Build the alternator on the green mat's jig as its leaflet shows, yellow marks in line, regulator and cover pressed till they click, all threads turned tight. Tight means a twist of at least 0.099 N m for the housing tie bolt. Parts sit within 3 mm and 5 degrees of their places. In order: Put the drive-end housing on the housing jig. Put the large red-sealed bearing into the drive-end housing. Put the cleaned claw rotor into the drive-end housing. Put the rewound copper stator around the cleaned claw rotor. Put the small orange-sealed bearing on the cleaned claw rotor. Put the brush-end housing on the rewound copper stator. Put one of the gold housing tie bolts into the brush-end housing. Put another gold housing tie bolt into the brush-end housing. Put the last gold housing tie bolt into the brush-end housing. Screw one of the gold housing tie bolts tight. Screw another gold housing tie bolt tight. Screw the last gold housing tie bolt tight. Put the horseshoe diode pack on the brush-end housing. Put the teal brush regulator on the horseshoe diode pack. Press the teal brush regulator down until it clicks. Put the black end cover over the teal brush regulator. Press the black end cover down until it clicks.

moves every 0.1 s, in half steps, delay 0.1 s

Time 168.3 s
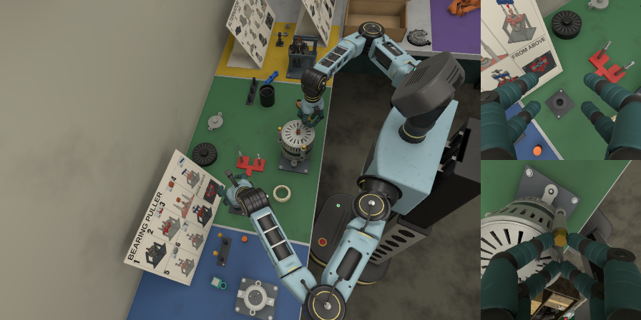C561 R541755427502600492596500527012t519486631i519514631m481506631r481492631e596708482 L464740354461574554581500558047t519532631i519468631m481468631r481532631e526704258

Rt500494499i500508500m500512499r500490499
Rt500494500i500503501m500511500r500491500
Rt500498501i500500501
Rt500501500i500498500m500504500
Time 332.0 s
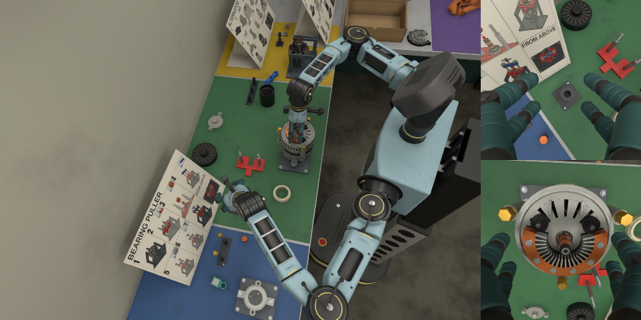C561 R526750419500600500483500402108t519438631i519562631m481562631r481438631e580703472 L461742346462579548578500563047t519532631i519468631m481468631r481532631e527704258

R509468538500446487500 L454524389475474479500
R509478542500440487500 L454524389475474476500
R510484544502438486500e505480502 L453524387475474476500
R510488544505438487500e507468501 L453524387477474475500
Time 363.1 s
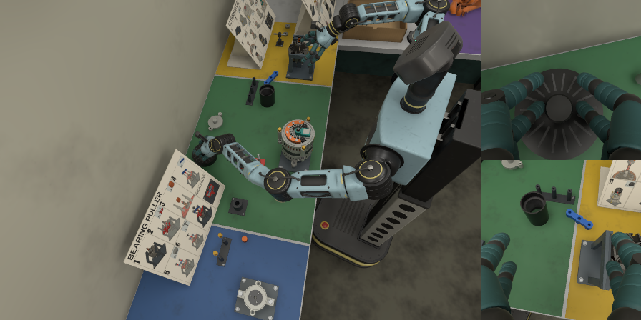C561 R544740508434575505507500600108t519438631i519562631m481562631r481438631e657705505 L422786421439572533548500588031t519523632i519476632m481475631r481524632e506728348

L503500496t500483492i500527487m500530487r500471486
Lt500472486i500539475m500543474r500458474
Lt500477487i500533476m500545471r500456470
Lt500487493i500519487m500542474r500459474
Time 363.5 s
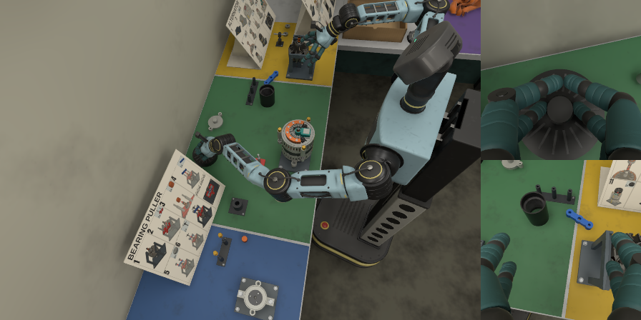C561 R544740508434575505507500600108t519438631i519562631m481562631r481438631e657705505 L422786421439572533548500588000t519508625i519498623m481478630r481521630e506728347

Lt500494497i500510494m500535482r500466482
Lt500499500i500502499m500527489r500474488
Lt500506502i500493503m500518494r500483494
Lt500512504i500485506m500508498r500493498
Lt500514505i500481507m500502500r500499500
Lt500498499i500502499m500520493r500481493
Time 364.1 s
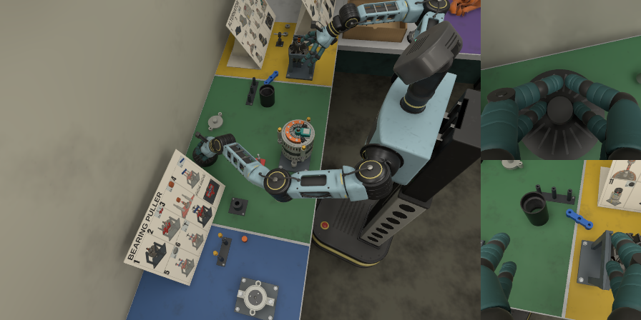C561 R544740508434575505507500600108t519438631i519562631m481562631r481438631e657705505 L422786421439572533548500588006t519514627i519492626m481477631r481521630e506728347

Lt500480490i500525484m500537480r500463480
Lt500473485i500537474m500545471r500455470
Lt500482490i500526481m500544471
Lt500492496i500513492m500538478r500462477
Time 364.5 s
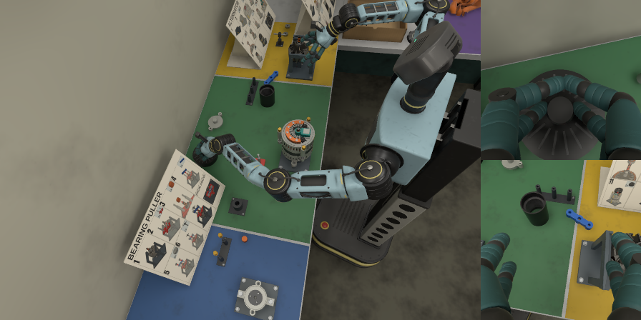C561 R544740508434575505507500600108t519438631i519562631m481562631r481438631e657705505 L422786421439572533548500588000t519508624i519498622m481478630r481521630e506728347

Lt500498499i500505498m500531485r500469485
Lt500504502i500496502m500522491r500478491
Lt500509504i500488505m500512496r500487496
Lt500514505i500480507m500502499r500498499
Lt500506502i500490504m500510497r500490497
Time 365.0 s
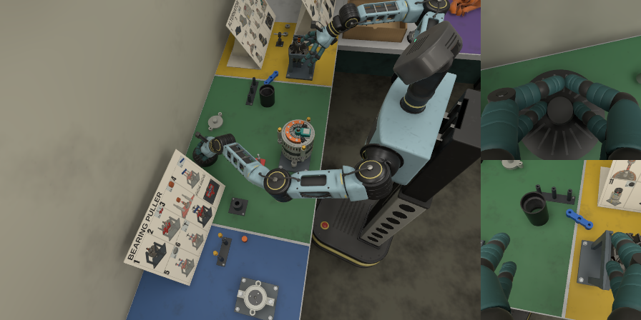C561 R544740508434575505507500600108t519438631i519562631m481562631r481438631e657705505 L422786421439572533548500588002t519512627i519494624m481477630r481521630e506728347

Lt500488495i500515493m500529488r500471487
Lt500474486i500535477m500544473r500457473
Lt500477487i500533477m500545471r500456470
Lt500489494i500517488m500542474r500459474
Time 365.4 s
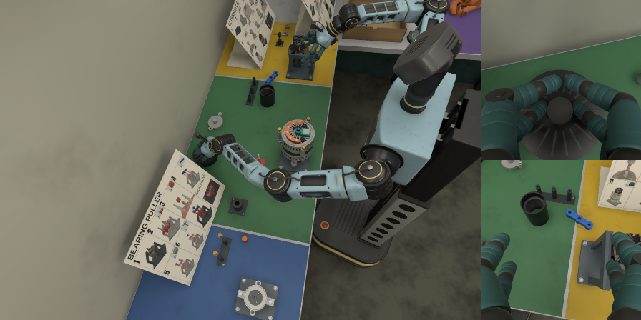C561 R544740508434575505507500600108t519438631i519562631m481562631r481438631e657705505 L422786421439572533548500588000t519508624i519497622m481478630r481521630e506728347

Lt500495498i500508495m500535482r500466481
Lt500501501i500501500m500527489r500474488
Lt500507503i500492504m500517494r500483494
Lt500512505i500483507m500508498r500493498
Lt500514505i500479507m500502500r500499500
